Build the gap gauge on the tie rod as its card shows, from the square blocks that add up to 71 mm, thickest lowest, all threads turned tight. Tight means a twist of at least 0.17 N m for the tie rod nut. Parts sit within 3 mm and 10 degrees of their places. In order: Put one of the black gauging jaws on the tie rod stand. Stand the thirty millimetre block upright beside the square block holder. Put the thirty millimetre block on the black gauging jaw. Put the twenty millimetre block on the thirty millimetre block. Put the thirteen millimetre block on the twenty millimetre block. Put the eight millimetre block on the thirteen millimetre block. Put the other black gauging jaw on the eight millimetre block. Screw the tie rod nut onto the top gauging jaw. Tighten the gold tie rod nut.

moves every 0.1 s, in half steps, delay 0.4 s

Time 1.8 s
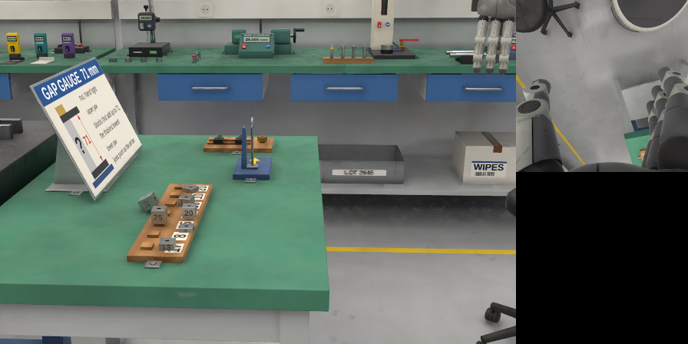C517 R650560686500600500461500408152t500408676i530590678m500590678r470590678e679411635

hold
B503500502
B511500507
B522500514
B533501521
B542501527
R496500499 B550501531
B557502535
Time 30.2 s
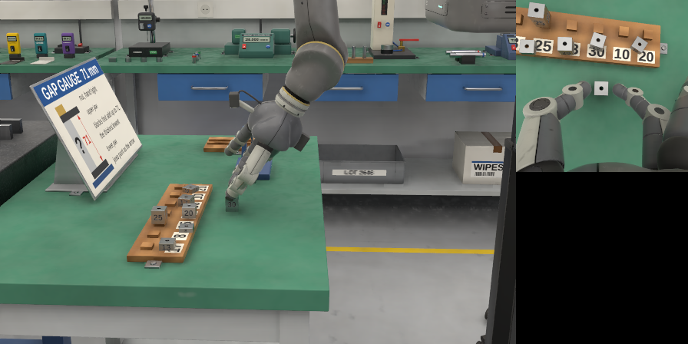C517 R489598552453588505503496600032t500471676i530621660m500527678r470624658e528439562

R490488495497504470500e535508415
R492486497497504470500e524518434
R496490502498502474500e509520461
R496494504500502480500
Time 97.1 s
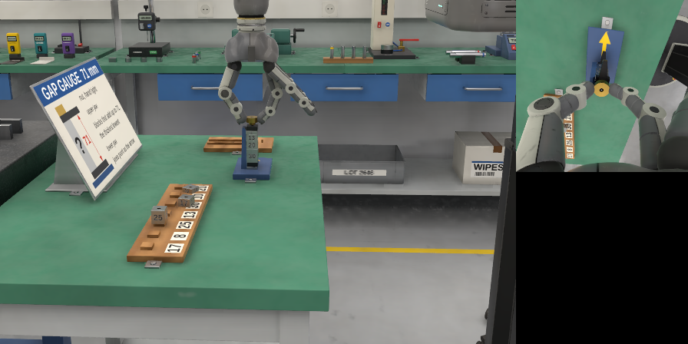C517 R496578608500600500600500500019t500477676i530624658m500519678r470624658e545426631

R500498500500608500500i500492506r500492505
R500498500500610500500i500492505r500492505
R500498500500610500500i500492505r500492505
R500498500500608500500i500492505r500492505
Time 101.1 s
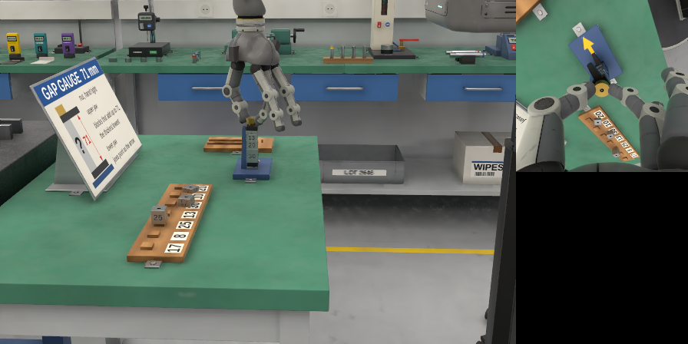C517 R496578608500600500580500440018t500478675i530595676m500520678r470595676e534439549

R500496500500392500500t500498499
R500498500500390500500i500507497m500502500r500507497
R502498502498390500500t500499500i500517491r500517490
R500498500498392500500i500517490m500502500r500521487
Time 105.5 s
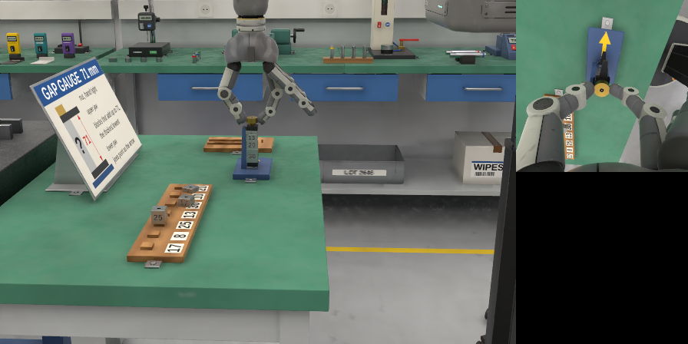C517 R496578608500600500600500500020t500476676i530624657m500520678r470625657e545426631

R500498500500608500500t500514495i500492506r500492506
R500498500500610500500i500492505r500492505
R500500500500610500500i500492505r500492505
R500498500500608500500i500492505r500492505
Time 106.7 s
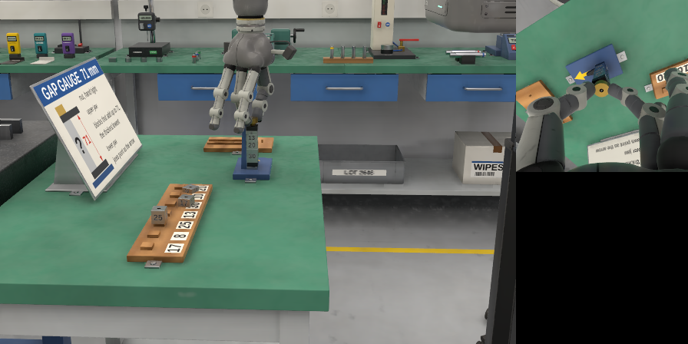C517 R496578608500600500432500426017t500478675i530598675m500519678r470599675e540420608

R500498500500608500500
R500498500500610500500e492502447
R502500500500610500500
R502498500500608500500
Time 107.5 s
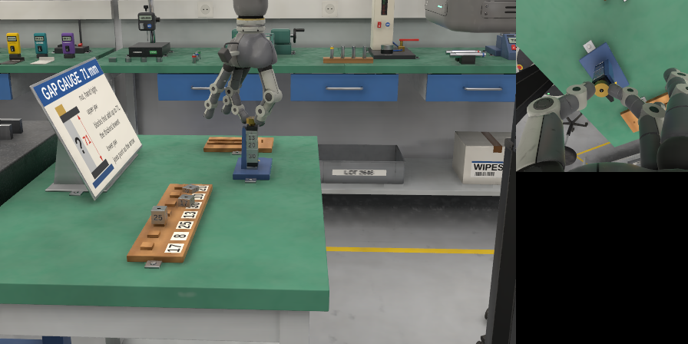C517 R496578608499600500436500577017t500478675i530598675m500519678r470599675e536421589

R502500500500608500500
R500498500500608500500
R502498498500608500500
R500500498502608500500
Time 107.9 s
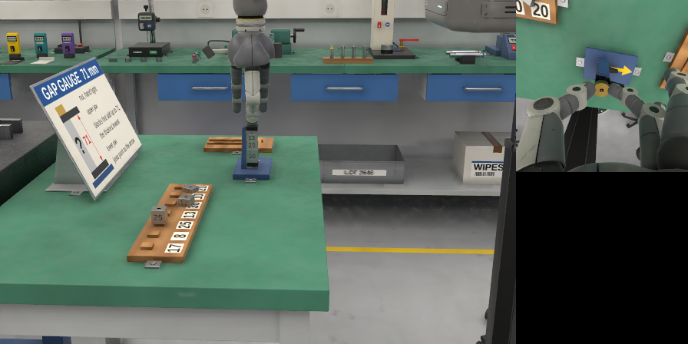C517 R496578609500600500515500599017t500478675i530598675m500519678r470599675e535423578

R500500498502608500500
R500498498500608500500
R500498500500610500500
R500498500500608500500
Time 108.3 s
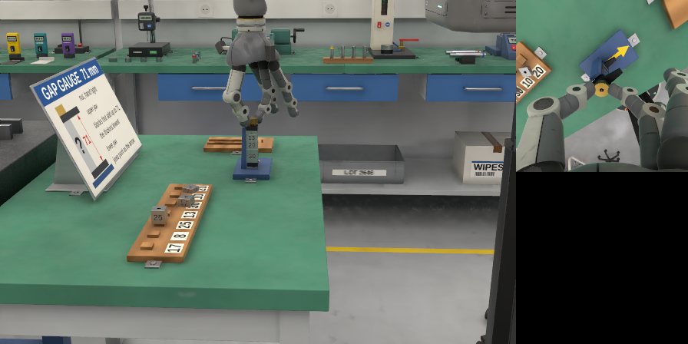C517 R496578608500600500584500554017t500478675i530598675m500519678r470599675e534428565

R500498498502596500500
R500498500502580500500
R500498500500546502500
R500498500500514502500
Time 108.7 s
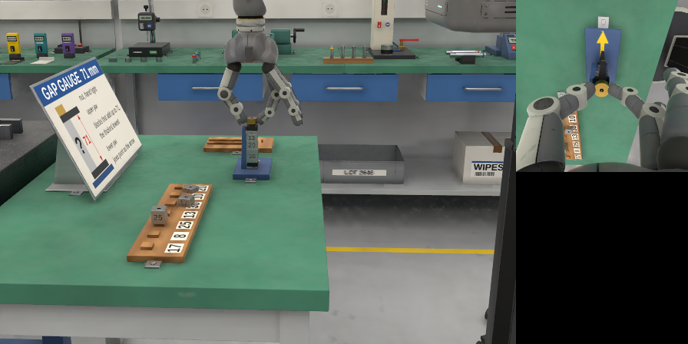C517 R496578608500600500593500464017t500478675i530598675m500519678r470599675e533436553

R500498500500502500500
hold
hold
Rt500511496i500499500m500483493r500499500
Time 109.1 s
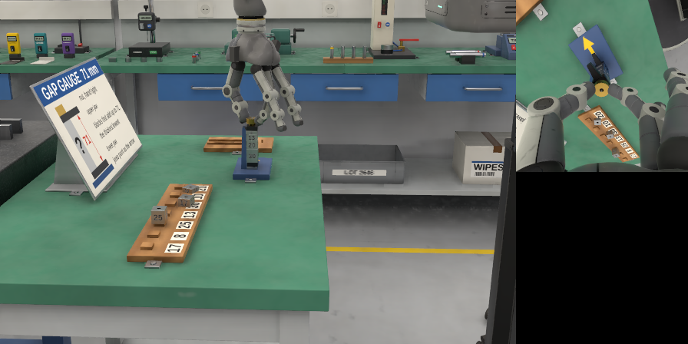C517 R496578608500600500579500438017t500478675i530598675m500519678r470599675e534440548

R500498500500494500500t500504499m500494498
R500498500500468500500t500499500i500501500m500501500r500501500
R500496500500440500500t500498500i500501500m500502500r500501500
R502496500500414500500t500497500m500503500e502464544
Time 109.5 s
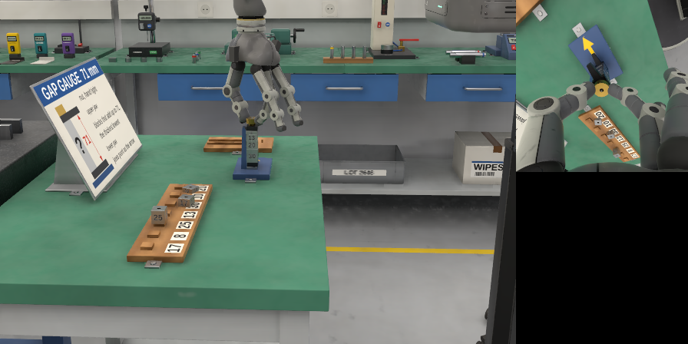C517 R496578608500600500579500439018t500478675i530598675m500519678r470598675e534440548

R502498500500398500500t500497500
R500498502500392500500t500497500m500502500
R500498502500392500500t500499500i500503498m500502500r500503498
R500498500500392500500i500514492m500502500r500514492
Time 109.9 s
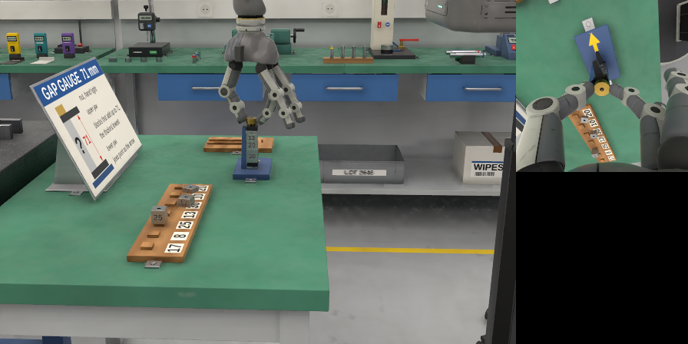C517 R496578608500600500597500477023t500475676i530599675m500522678r470599675e534435554

R502498500500390500500i500516490m500502500r500519487
R500498500498390500500t500499500i500514491r500517487
R500500500498392498500i500506495r500509492
R500500502500392500500i500507494r500510492
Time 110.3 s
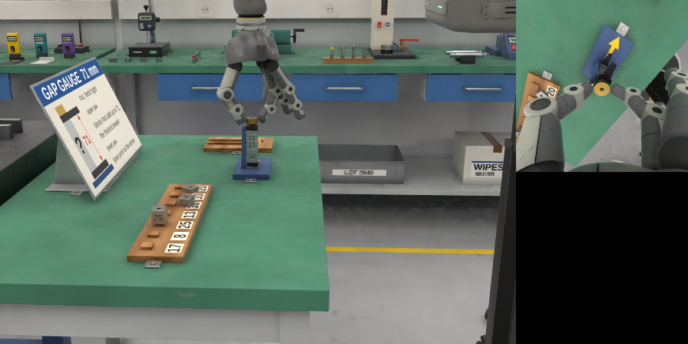C517 R496577608500600501582500557027t500473676i530604673m500524678r470604672e535427566

R500500500500392500500
R500498500500392500500i500506495
R500498500498392500500r500504496
R500500500498392500500
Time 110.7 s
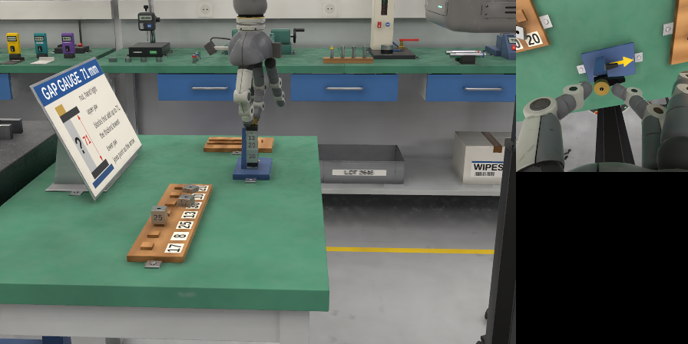C517 R496577608500600500510500599029t500472676i530614666m500525678r470617664e536423578

R500500500500392500500r500503497
R500500500500392500500i500505496r500503497
R500500500500392500500
R500500500500392500500i500505496
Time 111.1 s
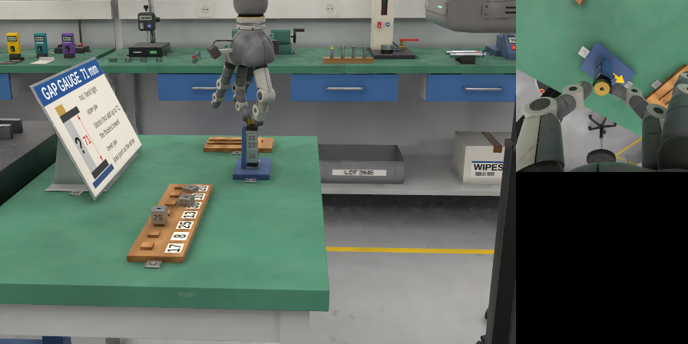C517 R496577608500600500432500573030t500472676i530615665m500525678r470621660e537420589

R500500500500392498500i500505496r500503497
R500500500500392498500i500505496
R500500500500392500500i500505496r500503497
R500498500500392500500r500503497
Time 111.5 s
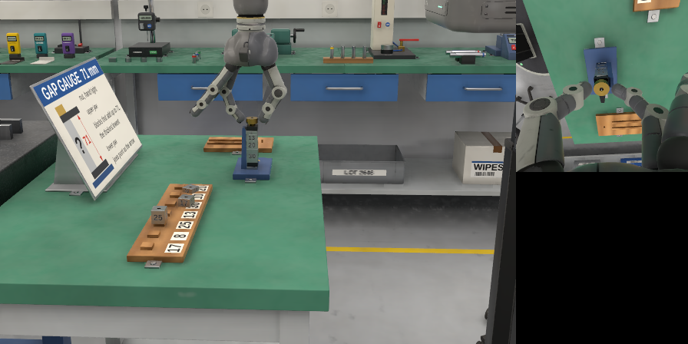C517 R496577608499600500400499497030t500472676i530619662m500525678r470620661e538419599

R502498500500392500500r500503497
R500500500500392500500i500502498r500506494
R500502500500394500500
R502500500498392500500r500507494
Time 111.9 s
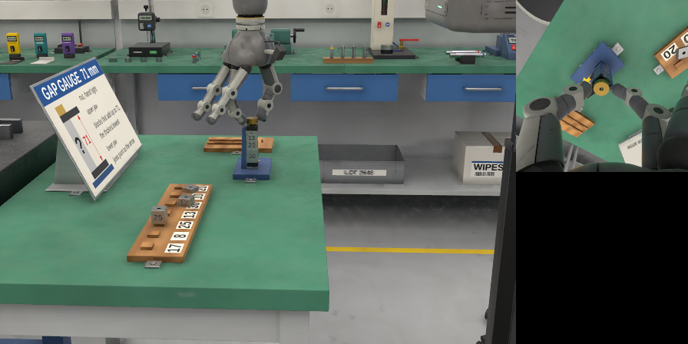C517 R496577608500600500436500423030t500472676i530623658m500525678r470619662e540419607

R502500500498392498500
R502500500500392500500
R500500500500392500500
R500502500500392500500
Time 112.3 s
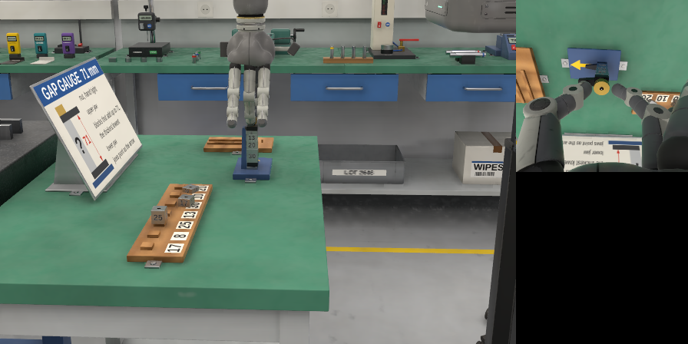C517 R496577608500600500515500401030t500472676i530623659m500525678r470620661e542421617

R500504500500394500500
R500504500500404500500
R500502500500420500500
R500502500500454500500
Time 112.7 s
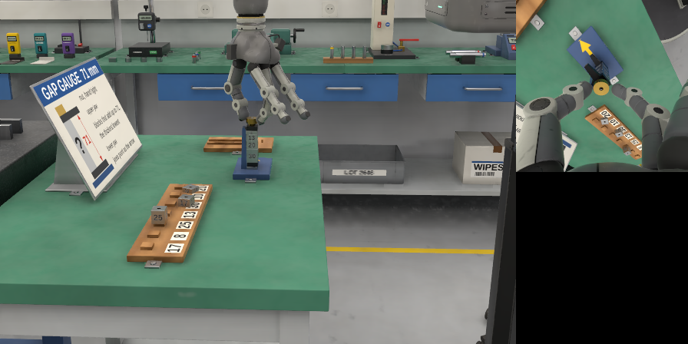C517 R496577608500600500584500446030t500472676i530623659m500525678r470625657e544424626

R500500500500486500500
hold
hold
Rt500504500i500502498m500496500
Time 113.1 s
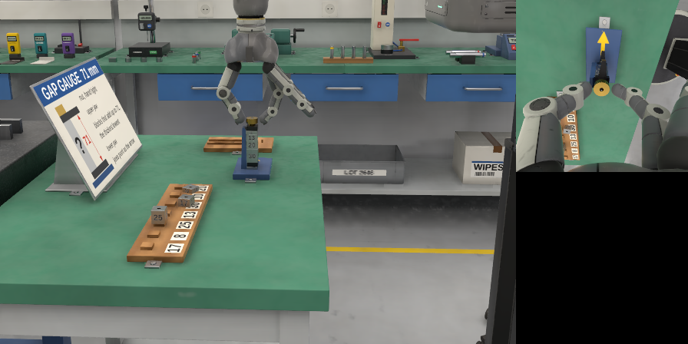C517 R496578608500600501600500502030t500472676i530623659m500525678r470625657e545426631

Rm500495500
Rt500504500m500495500
Rt500504500m500495500
Rt500501500m500498499
R500500500500506500500t500511496i500501499m500482493r500498502
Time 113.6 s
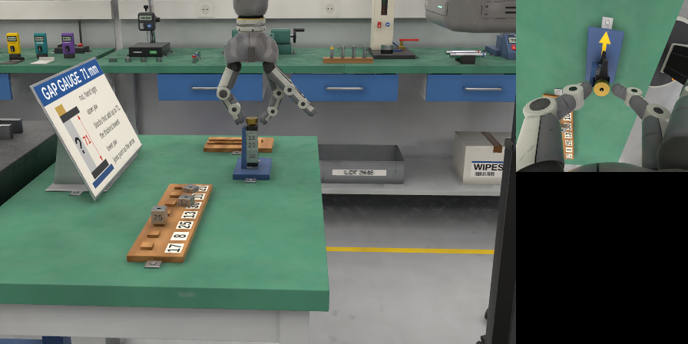C517 R496578608500600500600500502026t500474676i530622659m500524678r470625657e545426631

R500500500500532500500t500521491i500497502m500467484r500495505
R500500500500560500500t500529486i500494505m500458476r500491508
R500500500500584500500i500493506r500492507
R500498500500602500500t500528487i500494504m500459476r500492506
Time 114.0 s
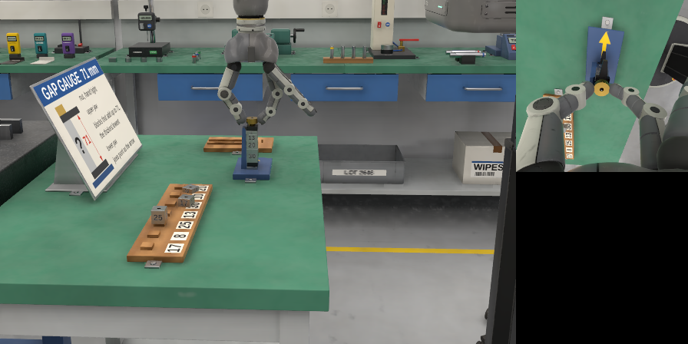C517 R496578608500600500600500500020t500476676i530622660m500520678r470624657e545426631

R500498500500608500500i500495503r500492505
R500498500500608500500i500495503
R500498500500610500500i500493504r500499500
R500498500502610500500i500493504
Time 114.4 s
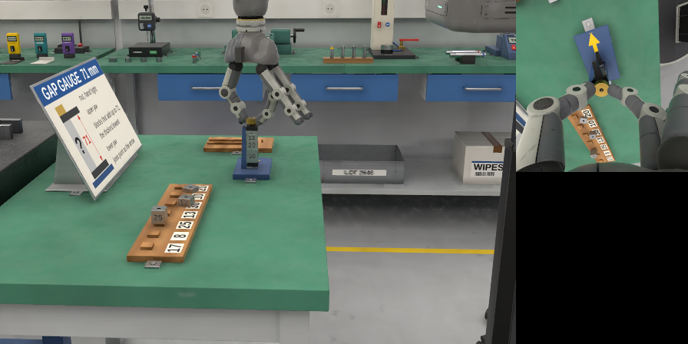C517 R496578608500600500582500442017t500478675i530612667m500518677r470614666e543424626

R500498500502608500500i500493504
R500498500500608500500i500494503e490490451
R500498500500610500500
R500498500502610500500
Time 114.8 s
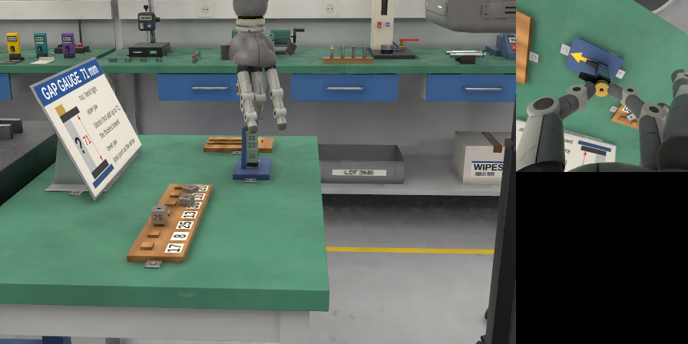C517 R496578608500600500511500401016t500478675i530604672m500518677r470603674e541422617

R500498500502608500500i500497501
R500498500500608500500
R500498500500608500500i500497501r500506496
R500498500500608500500
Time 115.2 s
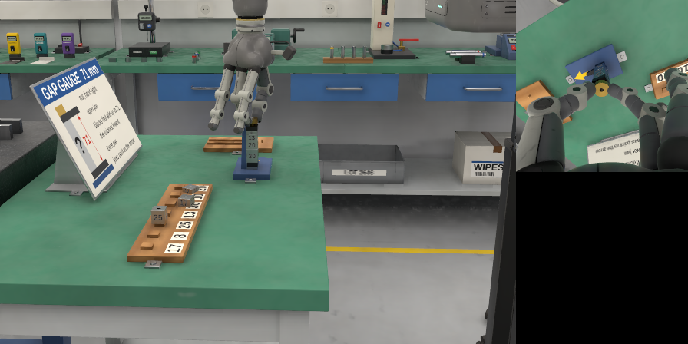C517 R496578608500600500432500427016t500478675i530599675m500518677r470602674e539420607

R500498500500608500500
R500498500500608500500
R500498500500608500500
R500498500500608500500
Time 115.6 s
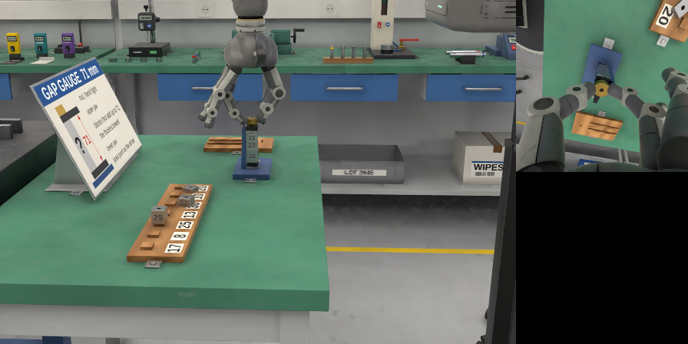C517 R496578608500600500400500502016t500478675i530595676m500518677r470603674e538420598

R502498500500608500500
R502498500500610500500
R500498500500608498500
R500498500500608498500
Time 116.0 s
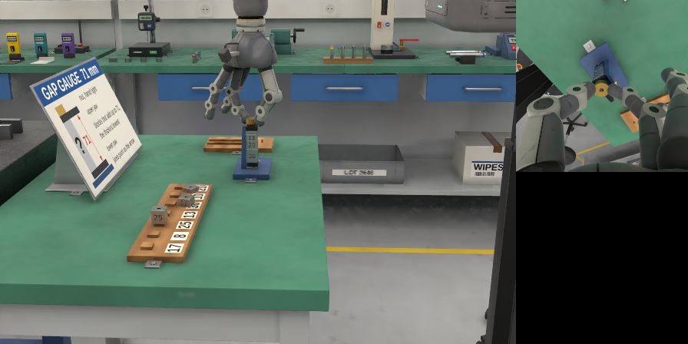C517 R496578608500600500435500576016t500478675i530595676m500518677r470603673e536421589

R500498500500610500500
R500498498502608500500
R500498498502608500500
R500498500500608500500
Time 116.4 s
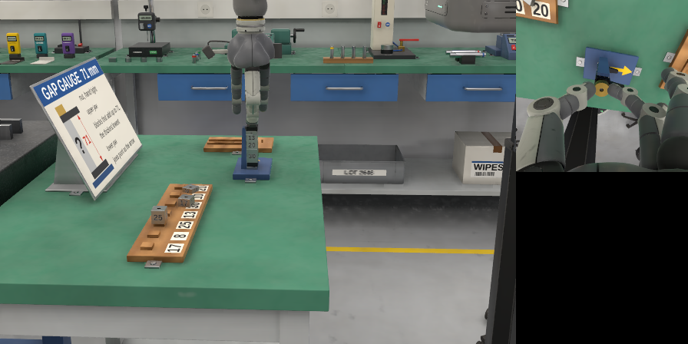C517 R496578609500600500515500599016t500478675i530595676m500518677r470603673e535424578

R500500500500610500500
R500500500500610500500
R500502500502608500500
R500502500502608500500
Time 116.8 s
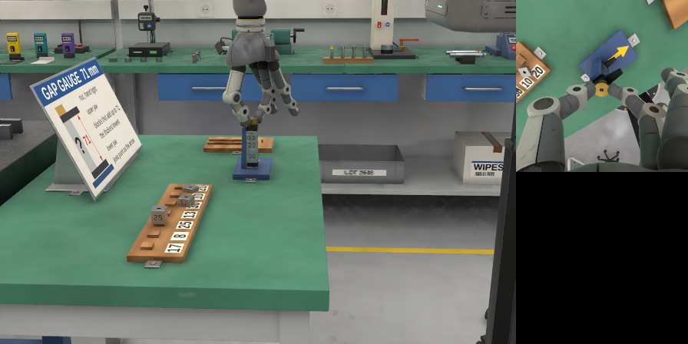C517 R496578608500600500584500554017t500478675i530595676m500518677r470603673e534428566

R500502500500598500500
R500502500500582500500
R502502502502550500500
hold
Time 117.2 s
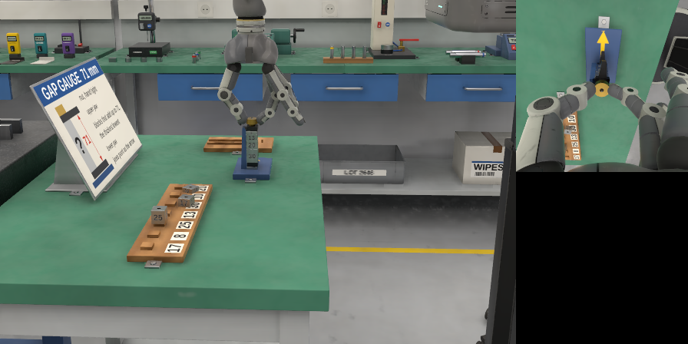C517 R496578608500600500594500465017t500478675i530595676m500519677r470603673e533436553

hold
hold
Rt500514495m500478491r500503499
R505502506500494500500t500499500m500499500r500501500
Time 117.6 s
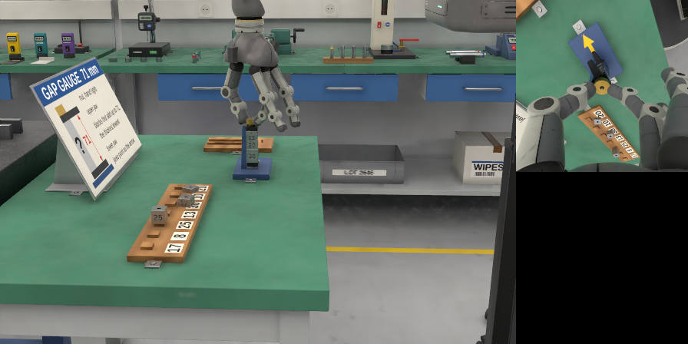C517 R495578607500600500579500438016t500479675i530595676m500518677r470603673e534440548

R505500506500470500500t500498500m500501500
R505500506500440500500t500498500m500502500
R504500504500416500500t500497500m500502500
R504498502500400500500i500502499m500502500r500502499
R502498500500392500500t500498500i500504498m500502500r500504498
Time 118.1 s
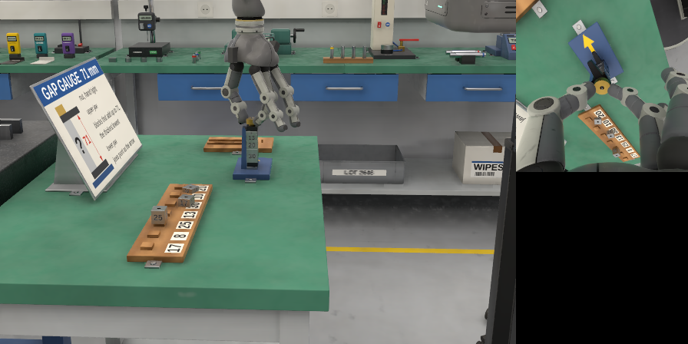C517 R496578608500600500582500442019t500477675i530595676m500520677r470605672e533439550

R500500500500394500500i500512494m500502500r500509494e501466556
R500502500500406500500t500499500i500519489m500502500r500512491
R500502500500422500500i500519488m500502500r500509494
R500500500500454500500t500499500i500515490r500513490
